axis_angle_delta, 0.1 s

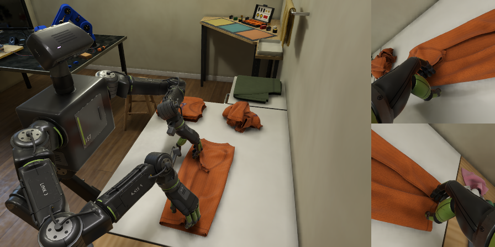R 474 -149 35, -21 2 -98, 97 -9 -21, 41, tips 15 19 125, 21 74 125, 4 75 126, -12 75 121, -28 77 109. L 414 131 43, -17 -5 -98, -94 -28 17, 44, tips 15 -17 124, 21 -76 125, 4 -76 125, -13 -76 121, -27 -79 109. Base. Camera 649 -694 776, -23 80 -56, 96 27 -2

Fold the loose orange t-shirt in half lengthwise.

right position: -0.3 0.0 0.9; rotation: 0.24 0.76 0.60 0.1; gripper: 4.0; thumb: 0.0 0.0 0.0; index: 0.0 0.0 0.0; middle: 0.0 -0.1 0.0; ring: 0.0 0.0 0.0; little: 0.0 0.0 0.0
left position: -0.5 -0.2 1.0; rotation: 0.10 -0.37 -0.92 2.5; gripper: 4.4; thumb: 0.0 0.0 0.0; index: 0.0 0.0 0.0; middle: 0.0 0.0 0.0; ring: 0.0 0.0 0.0; little: 0.0 0.1 0.0
base: 0.0 0.0 0.0
